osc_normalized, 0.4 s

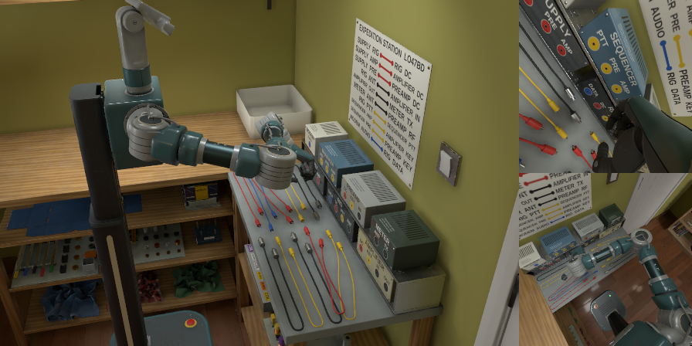R 530 -47 143, -5 -42 -91, 99 6 -8, 12, tips 17 26 106, 18 63 106, 6 44 73, -10 40 65, -21 39 59. Base. Camera 72 -1411 1031, 19 84 -51, 97 -23 -1

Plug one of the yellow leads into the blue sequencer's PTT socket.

[0.100, 0.265, -0.516, -0.180, -0.102, -0.074, 0.97, 0.007, 0.038, -0.010, 0.004, -0.017, 0.002, 0.003, -0.001, -0.002, 0.001, 0.001, -0.001, -0.002, 0.003, 0.000, 0.000, 0.000, 0.000]
